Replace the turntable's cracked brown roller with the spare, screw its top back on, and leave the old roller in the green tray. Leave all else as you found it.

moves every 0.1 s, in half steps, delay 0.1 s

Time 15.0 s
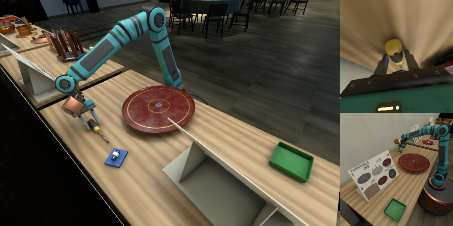C542 R400648392538586465568500573043

R500498500500500500492
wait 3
R502498502500500500492
hold
hold
R502482502
R502460502
R504422501500502498500
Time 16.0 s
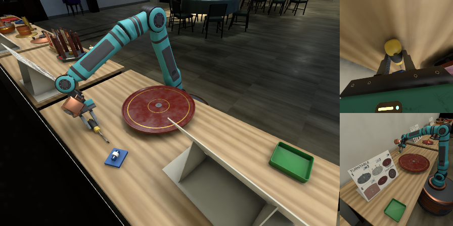C542 R400648392538586465568500573033

R509386505501508496500
R526362510508528487500
R550354518517554477500
R579370528526582461500
R601390536532604450500
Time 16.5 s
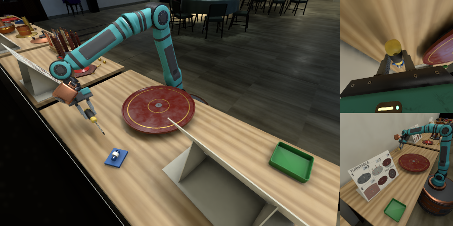C542 R402629393538585464576494565033

R614414542535616442500
R619428546538620437500
R621436545538620433500
R620438543539618429500
R620440543539616427500
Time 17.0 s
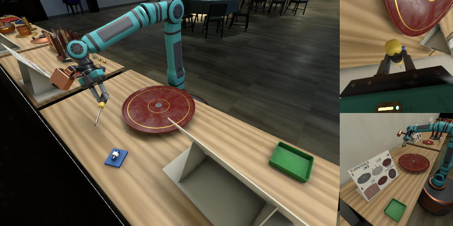C542 R423611400539580454589454494033

R621440545538614423500
R621440545538610421500
R623438545535608417500
R623438545535604415500
R623438545536600411500
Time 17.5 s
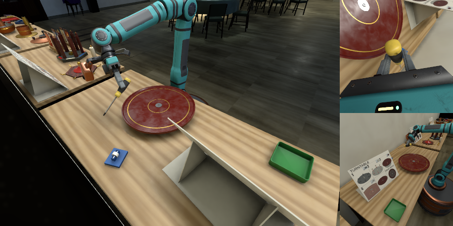C542 R446600407538573443526432431033

R621438545536596409500
R621440545535592405500
R618446544535586405500
R612460543534578407500
R593488534526560423500
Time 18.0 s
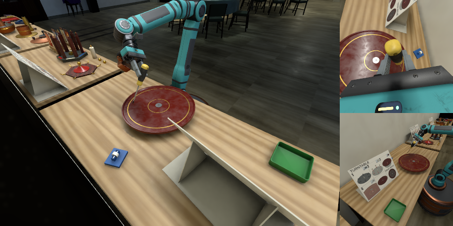C542 R469589416539563433442460429033

R567516526519544442500
R541542516512524464500
R520554509
R507552505
R502540502
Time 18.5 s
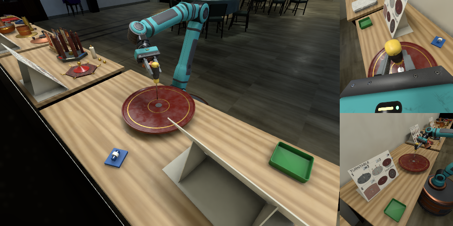C542 R482591420541556428415496448033

hold
R500512500
hold
R500502502500502500500
hold
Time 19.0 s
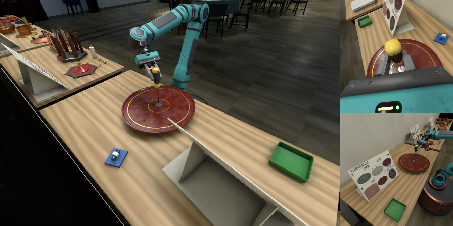C542 R482597420542556429415497448033

R502498502
hold
hold
hold
R500502500
R500506500
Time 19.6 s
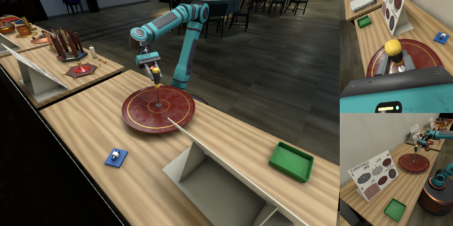C542 R482597420541556428414497449033

R498512500
R498514500
R500514502
R500512502
R502506502500492500500
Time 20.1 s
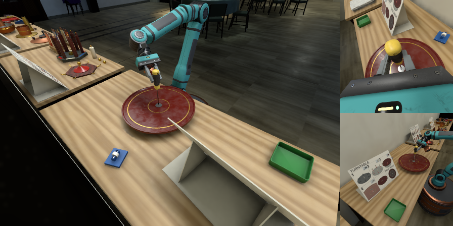C542 R482600420541556428414497449033

R502504502500482500500
R502504500502466500500
R502502500502452500500
R502502500500444500500
R502502502500438500500
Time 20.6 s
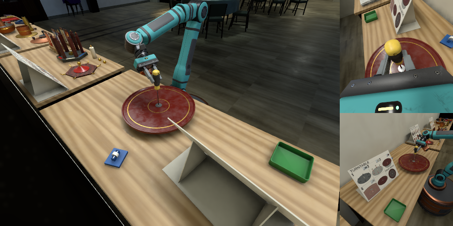C542 R482600420553556437424498435033

R502500502498438500500
R502502502498436500500
R502500502498436502500
R501500504498434502500
R501500504498434502500
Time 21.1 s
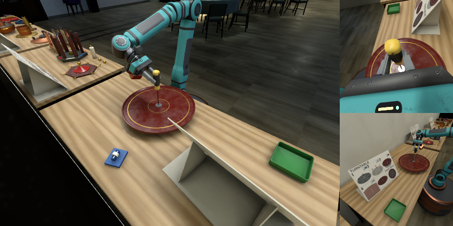C542 R483600420574556462456498410031

R501500504498434502500
R503500504498434502492
R503500504498436502500
R502500502498446500500
R500500502498456500500
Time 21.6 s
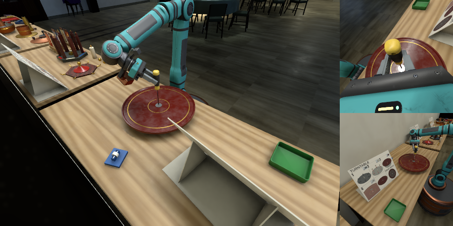C542 R483600421582557496496498400031

hold
R502500502496486501500
hold
R502500502496498501500
hold
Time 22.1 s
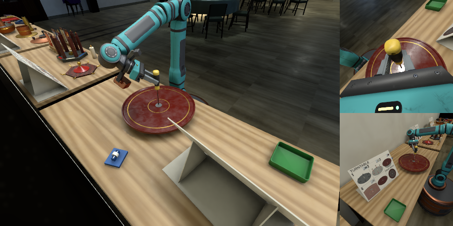C542 R483600421582557509511498401031

hold
R500474500494500501500
R496452501490498502500
R486440502470492505500
R473450506453486510500
R452472506430478515500
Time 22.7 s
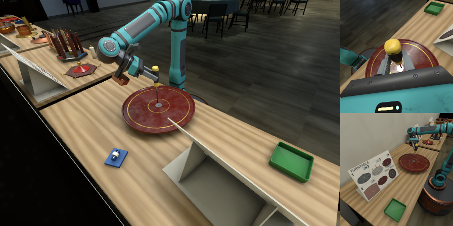C542 R482594421581558506514491401031

R436494504412470522500
R423510498404462530500
R412524492403456536500
R402534485405452540500
R395542478410448543500
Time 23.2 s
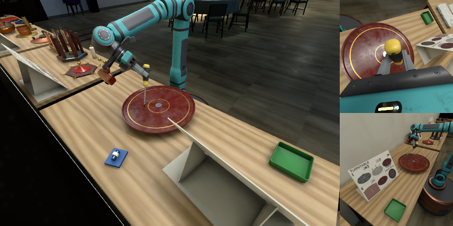C542 R468594421571569486540444427031

R388552472416444546500
R383560464421440547500
R375570455427436550500
R368576448431434552500
R361586441436430553500
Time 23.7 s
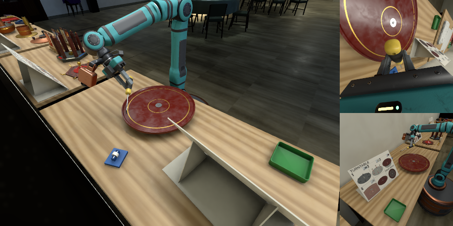C542 R446605415557577471576437485031

R356594434440426554500
R348604427444424554500
R343612420448422555500
R345614418454424552500
R358610422461428549500
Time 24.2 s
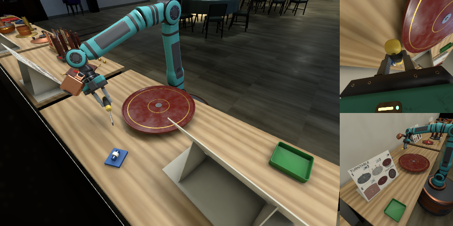C542 R418624402545583466585473545031

R389596437470444539500
R422582456480462528500
R458570476488478516500
R480562489
R493550497
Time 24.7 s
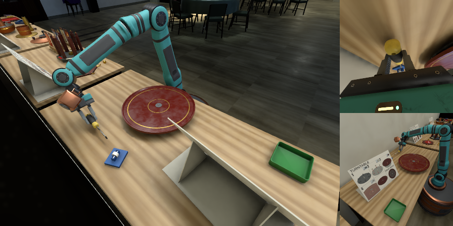C542 R400641392537586465570499572031

R500536498
hold
R502508500
hold
R500500502500500500510
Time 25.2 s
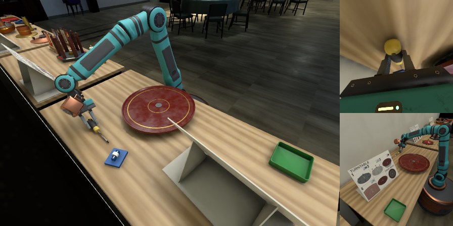C542 R399647391537586465569500573031

hold
hold
hold
hold
hold
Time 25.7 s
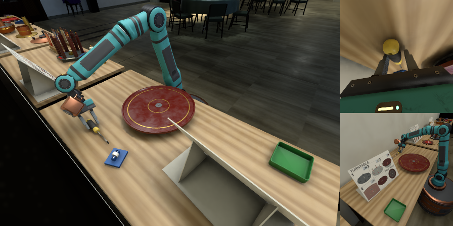C542 R399647391537586465569500573041

hold
R502482502
R502460502
R502422502
R507390503502504498500
R524370510510514496500
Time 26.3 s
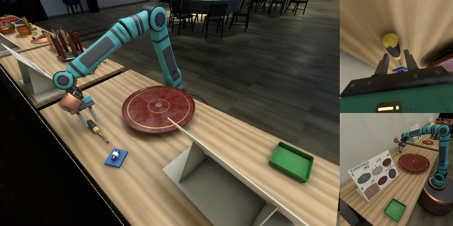C542 R399641391537586465569500572041

R550372520521528493514
R589402534537550490500
R623436547551570488500
R647472555557584489500
R658494562560592492500
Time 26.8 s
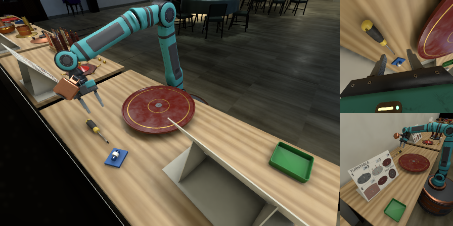C542 R413622396534590473585483550055

R660508563556594497500
R660514563553596502500
R660516563548594506500
R660516563543592513500
R660514561535590517500
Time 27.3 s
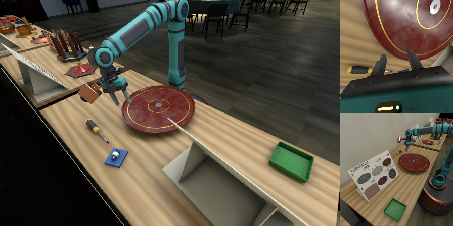C542 R443624407523597489595476483055

R658514562530588522500
R656512560522584523500
R645512556516576524500
R617510546509560521500
R584506533505544515500
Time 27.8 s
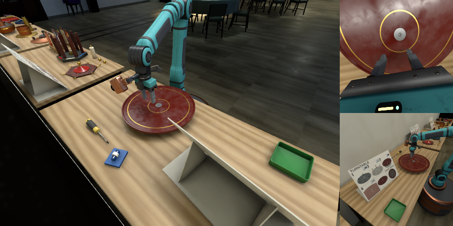C542 R473627418505600499573495431055

R552504520
R528500510501514504500
hold
R507498503
hold
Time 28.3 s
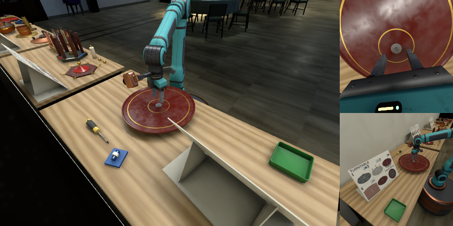C542 R482628421499600500561500421055

hold
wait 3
R500506500
R500516500
R500532500
R500544502
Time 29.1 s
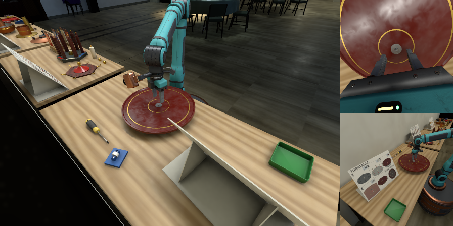C542 R482629421500600500561500421055

R500546502
R500542502
R500528502
R500518502
R500508502
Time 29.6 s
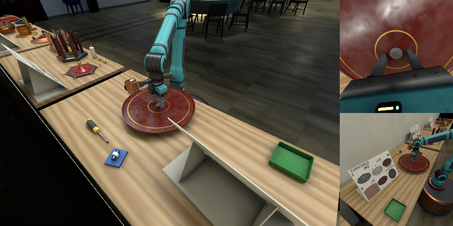C542 R482637421500600500561500421055

hold
hold
R500500502500500500475
hold
hold
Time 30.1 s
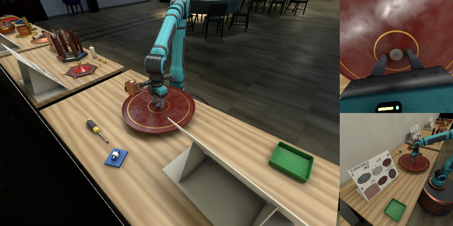C542 R482638421500600500561500421049

hold
hold
R502498502500500500494
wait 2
R502498502500456500500
R500498502500412500500
R500498500500374500500
R500498500500358498500
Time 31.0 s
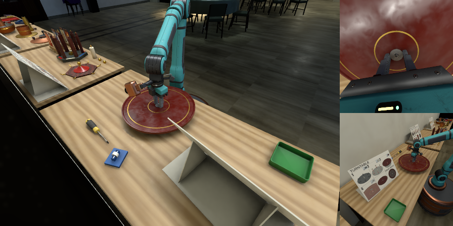C542 R482638421500600500573501432035

R500498500500352498500
R502498502500350498500
R502498502500350498500
R502498502500352498500
R502498502500352498500
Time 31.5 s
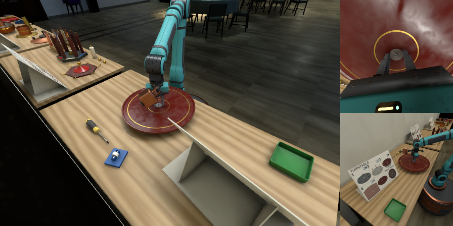C542 R482638421500600500598500522035

R500498502500350498500
R500498502500350498500
R500498502500350498500
R500498502500350500500
R500498502500350500500
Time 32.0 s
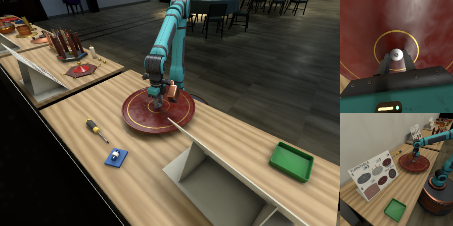C542 R482638421500600500535500594035

R500498502500350500500
R500498502502350500500
R500498502500352500500
R500498502500358502510
R500498502500396502508
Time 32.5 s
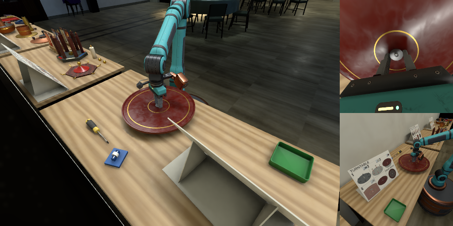C542 R482638421500600500440501580035

R500498502500438502500
hold
R502498500502500500500
R502498500502544500500
R502498500500592500500
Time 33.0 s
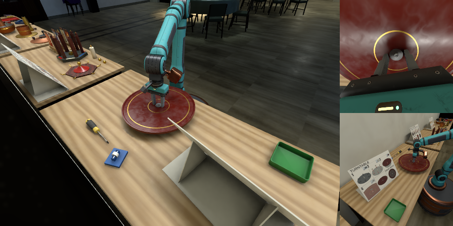C542 R481638421500600500411500545043

R500498502500630500500
R500498502500648500500
R500498502500654500500
R500498502498656500500
R502498502498658500500
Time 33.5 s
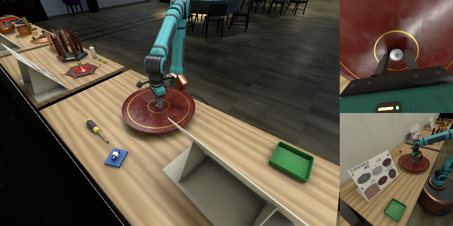C542 R482638421500600501467499594043

R502498502498658500500
R502498502498656500500
R500498502500656500500
R500498502500656500500
R500498502500658500500
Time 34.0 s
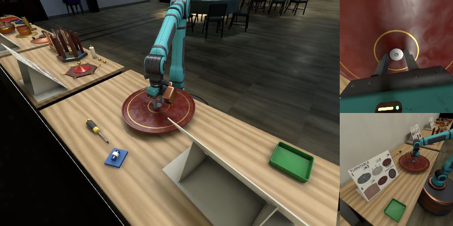C542 R482638421500600500565500576043

R500498502500658502500
R500498502500656502500
R500498502500656502500
R502498502498656502500
R502498502500656502500
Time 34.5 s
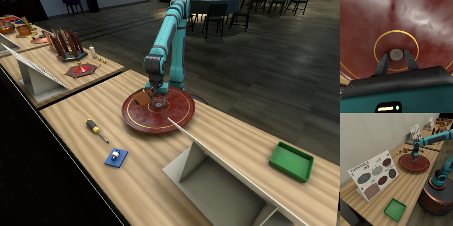C542 R481638421501600500598499482043

R502498502500656502500
R500498502500656500500
R500498502500658500500
R500498502500658500500
R500498502502658500500
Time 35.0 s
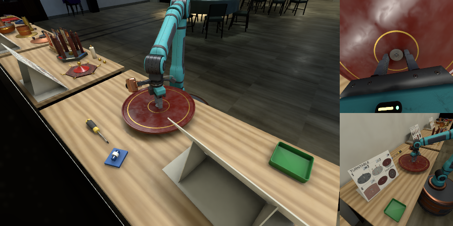C542 R482638421500600500534500406043

R500498500502656500500
R502498500502656500500
R502498500500656500500
R502498502500656500500
R500498502500656500500
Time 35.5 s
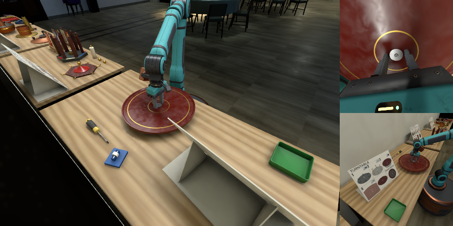C542 R482638421500600500435500424043

R500498502502650500500
R500498502502612500500
hold
hold
R500498502500508498487
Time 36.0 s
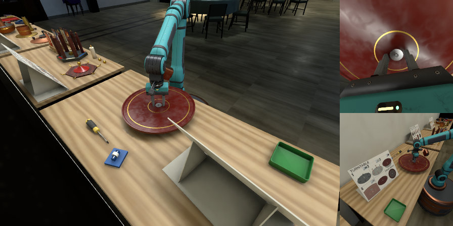C542 R482638421500600501400500501043

hold
hold
hold
R502498502498500500494
hold
hold
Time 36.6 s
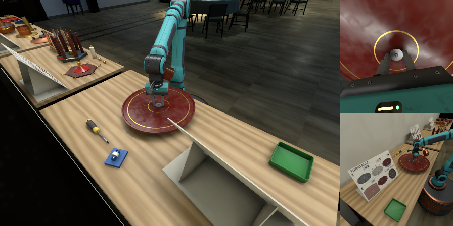C542 R482638421500600500400500504035

hold
R500498502500454500500
R500498502500406500500
R500498502500366500500
R500498502500350502500
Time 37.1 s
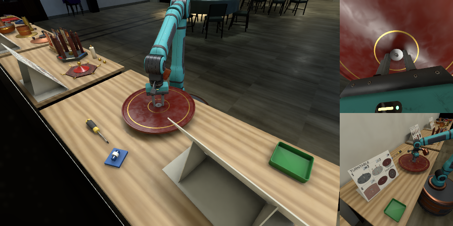C542 R482638421500600500402500478035

R500498502500346502500
R500498502500344502500
R500498502500344500500
R500498502500342500500
R500498502500342500500
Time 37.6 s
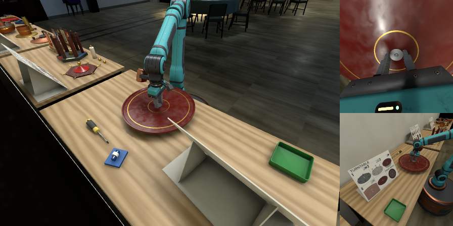C542 R482638421500600500468500405035

R500498502498342500500
R500498502498344500500
R500498502498344500500
R502498502498344500500
R502498502498344500500
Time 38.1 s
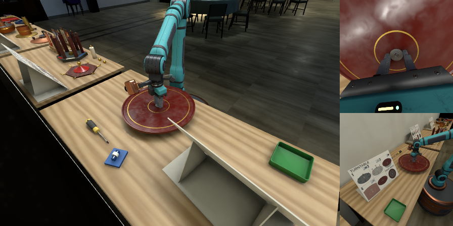C542 R482638421500600501566500425035

R502498502498342500500
R500498502498342500500
R500498502500342498500
R500500502500344498500
R500500502500344500500
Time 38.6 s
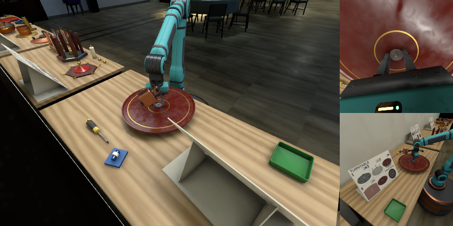C542 R482638421500600500598500520035

R502500502500344500500
R502500502500342500500
R502500502500342500500
R502500502502342498500
R502500502502344500500
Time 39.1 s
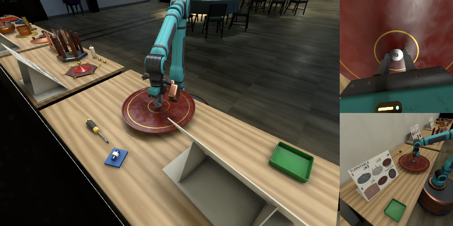C542 R482638421499600500532501595035

R502500502502344500500
R502500502502344500500
R500500502502344500500
R500500502502350500510
R500500502502390500508
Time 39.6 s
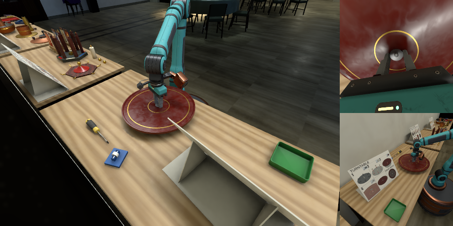C542 R482638421500600499434500575035

R502500502502434500500
hold
R502496502500498500500
R500498502500544500500
R500498502500592500500
